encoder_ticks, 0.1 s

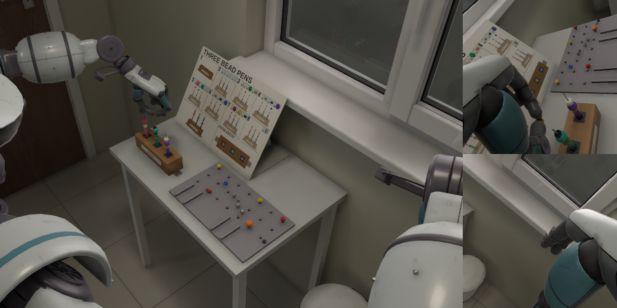R joints 63 103 -20 109 95 -64 16, 594 -582 1175, -1 0 -100, 100 0 -1, 119, tips 21 -14 152, 30 130 154, 6 130 155. L joints 98 63 -74 91 107 -55 -43, 764 323 897, 3 -6 -100, -47 88 -7, 0, tips 24 -44 134, 27 -70 135, 9 -56 80. Torso joints 417. Base. Camera -16 -640 1823, 57 47 -67, 64 -77 0
2762,3218,1818,3292,3133,1316,2232,119,21,-14,152,30,130,154,6,130,155,3164,2759,1203,3083,3271,1421,1555,0,24,-44,134,27,-70,135,9,-56,80,417,0,0,2048

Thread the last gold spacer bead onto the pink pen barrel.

2761,3217,1819,3292,3132,1315,2232,119,21,-14,152,30,130,154,6,130,155,3157,2785,1210,3052,3280,1421,1548,0,25,-47,132,28,-67,134,9,-56,80,417,0,0,2048
